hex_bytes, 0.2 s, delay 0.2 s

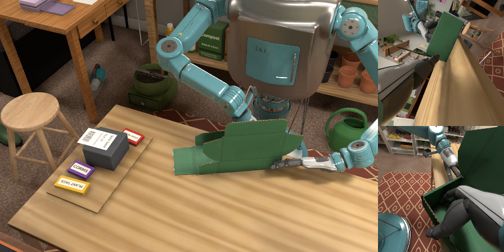R 226 977 970, 20 87 45, 54 29 -79, 75, tips 15 2 124, 23 92 126, 2 91 125. L 333 1023 801, -48 83 -29, 88 42 -23, 29, tips 56 -104 74, 27 -143 97, 4 -153 102. Base. Camera 1728, -2 68 73, 100 2 0

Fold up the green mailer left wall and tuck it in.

80080080080080080036780080080080080080080E8047FA8297E0805800800800B0E800800800800800800800800800800800800
